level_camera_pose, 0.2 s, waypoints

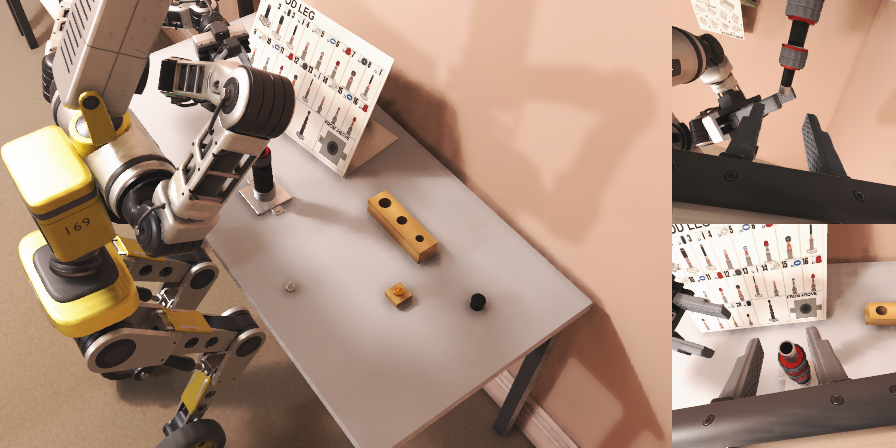R -164 880 1016, 48 66 58, 77 0 -64, 45. L -202 896 1105, 41 0 -91, 91 0 41, 40. Base. Camera 1186, 0 78 62, 100 0 0
R459720504548566558577500436045 L449724526541500409591500541040 B500500500

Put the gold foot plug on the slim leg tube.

R463715506547568556577499436045
